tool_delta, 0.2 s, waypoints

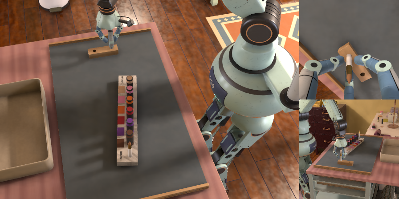R -138 999 1062, 1 100 -1, -76 0 -65, 23, tips 0 -19 147, 17 10 147, -17 10 147. Base. Camera 1073, 1 79 61, 100 -2 0

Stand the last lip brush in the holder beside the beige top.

R500500517500500500501t500499500i501500500m499500500
